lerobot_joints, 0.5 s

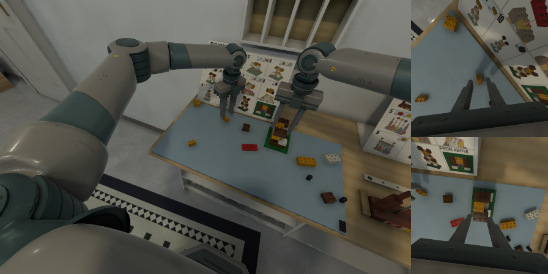R joints 96 16 -98 83 -83 84 67, 660 -34 117, 0 1 -100, -2 -100 -1, 48. L joints 90 30 -97 78 91 -83 -74, 712 206 57, 0 0 -100, 85 -52 0, 38. Torso joints 572. Camera 127 34 574, 59 29 -75, 43 -90 0
{"right_j1.pos": 96.1, "right_j2.pos": 16.4, "right_j3.pos": -98.0, "right_j4.pos": 83.0, "right_j5.pos": -83.5, "right_j6.pos": 84.1, "right_j7.pos": 67.3, "right_grip.pos": 38, "left_j1.pos": 89.9, "left_j2.pos": 30.3, "left_j3.pos": -97.4, "left_j4.pos": 77.5, "left_j5.pos": 91.3, "left_j6.pos": -82.7, "left_j7.pos": -74.4, "left_grip.pos": 30, "t1.pos": 571.7}

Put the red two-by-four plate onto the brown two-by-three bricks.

{"right_j1.pos": 97.7, "right_j2.pos": 10.8, "right_j3.pos": -99.2, "right_j4.pos": 86.8, "right_j5.pos": -81.9, "right_j6.pos": 82.6, "right_j7.pos": 120.7, "right_grip.pos": 38, "left_j1.pos": 89.9, "left_j2.pos": 30.3, "left_j3.pos": -97.4, "left_j4.pos": 77.4, "left_j5.pos": 91.3, "left_j6.pos": -82.7, "left_j7.pos": -74.5, "left_grip.pos": 30, "t1.pos": 571.6}
